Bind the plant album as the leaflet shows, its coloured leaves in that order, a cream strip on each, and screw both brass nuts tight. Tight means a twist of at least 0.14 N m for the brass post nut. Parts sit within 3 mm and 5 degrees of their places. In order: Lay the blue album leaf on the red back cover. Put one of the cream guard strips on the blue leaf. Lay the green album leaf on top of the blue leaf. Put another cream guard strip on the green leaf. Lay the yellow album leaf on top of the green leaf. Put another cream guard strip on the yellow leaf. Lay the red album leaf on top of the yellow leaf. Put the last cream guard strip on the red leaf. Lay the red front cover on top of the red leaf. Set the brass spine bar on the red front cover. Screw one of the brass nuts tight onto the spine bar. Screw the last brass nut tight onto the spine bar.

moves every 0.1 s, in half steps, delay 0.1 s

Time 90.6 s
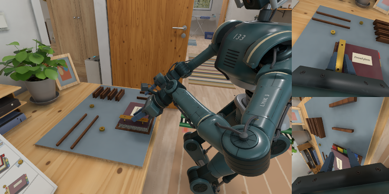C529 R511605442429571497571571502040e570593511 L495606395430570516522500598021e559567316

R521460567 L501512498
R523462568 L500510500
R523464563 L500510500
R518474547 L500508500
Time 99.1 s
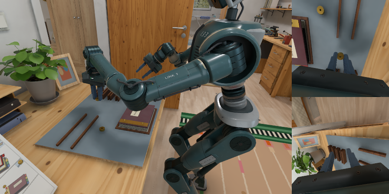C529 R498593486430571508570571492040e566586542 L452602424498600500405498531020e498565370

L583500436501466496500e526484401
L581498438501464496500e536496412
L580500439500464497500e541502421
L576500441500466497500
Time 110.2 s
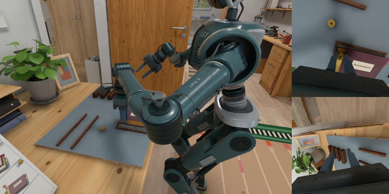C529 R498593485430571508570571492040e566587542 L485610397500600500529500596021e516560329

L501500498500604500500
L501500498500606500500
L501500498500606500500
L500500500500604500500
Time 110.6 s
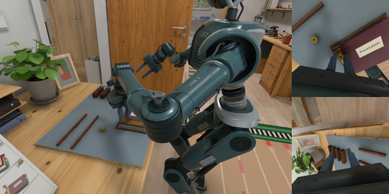C529 R498593486430571508570571492040e566587542 L485610397500600500589500545021e515558329

L500500500500604500500e498486496
L500500500500604500500
L500500500500604500500
L500500500500604500500
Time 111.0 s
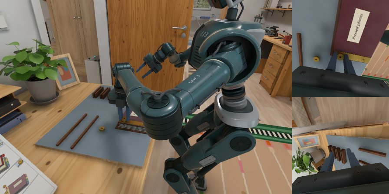C529 R498593485430571508570571492040e566587542 L485610397500600500595500468021e515556329

L498500499500604500500
L498500499500604500500
L498500499500604500500
L498500499500604500500
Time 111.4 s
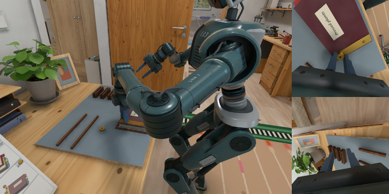C529 R498593485430571508570571492040e566587542 L485610397500600500542500409021e514555328

L498500499500604500500
L498500499500604500500
L498500499500606500500
L500500500500602500500
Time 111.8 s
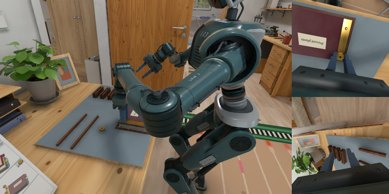C529 R498593485430571508570571492040e566587542 L485610397500600500464500407021e514554328

L500500500500590500500
L500500500500574500510
L500500500500544500500
hold
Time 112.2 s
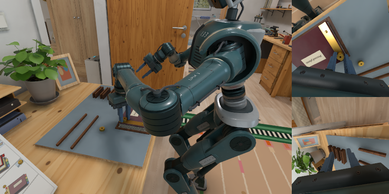C529 R498593485430571508570571492040e566587542 L485610397500600500417500445027e514553328

hold
hold
hold
L500500500500456500500e499498502
L500500500500412500500
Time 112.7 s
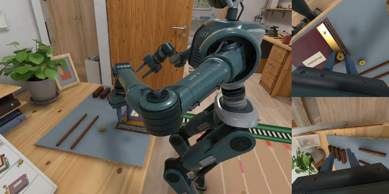C529 R498593485430571508570571492040e566587542 L485610397500600499418500443031e514553328

L500500500500396500500
L500500500500396500500
L500500500500396500500
L500500500500396500500
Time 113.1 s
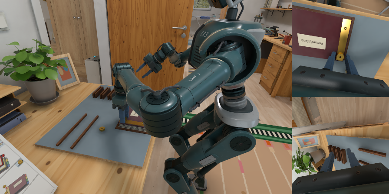C529 R498593485430571508570571492040e566586542 L485610397500600500482500402031e514554328

L500500500500396500500e500500500
L500500500500396500500
L500500500500396500500
L500500500500396500500
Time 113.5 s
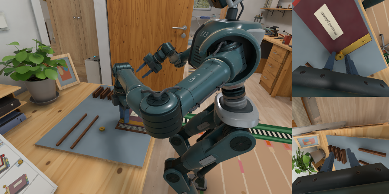C529 R498593485430571508570571492040e566586542 L485610397500600500558500419031e514555328

L500500500500394500500
L500500500500396500500
L500502500500396500500
L500500500500396500500
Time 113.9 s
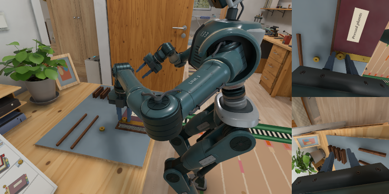C529 R498593485430571508570571492040e566586542 L485610397500600500599500485031e515556329

L500500500500396500500
L499500502500396500500e500500500
L500500500500396500500
L500500500500394500500
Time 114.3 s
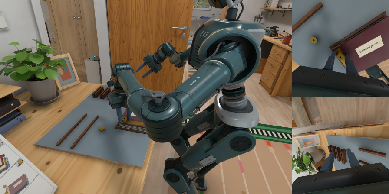C529 R498592485430571508570571492040e566586542 L485610397500600500580500561031e515558329

L500500500500394500500
L500500500500396500500
L500500500498396499500
L500500500498396499500
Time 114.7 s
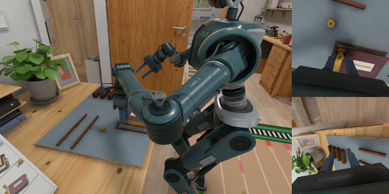C529 R498593485430571508570571492040e566586542 L485610397500600500511500599031e516559329

L500500500500396500500
L500500500500396500500
L500500500500396500500
L500500500500396500500e500506503
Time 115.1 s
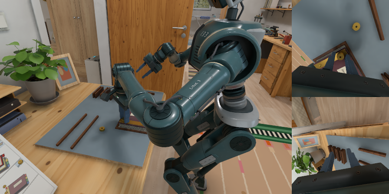C529 R498593485430571508570571492040e566586542 L485610397500600500436500577031e516562329

L502500501498396499500
L500500500498398499500
L500500500500410500500
L500500500500426500500
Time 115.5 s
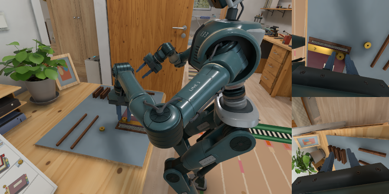C529 R498593486430571508570571492040e566587542 L485610397500600500401500510031e517564330

L500500500500456500500
hold
hold
L500500500500502500469
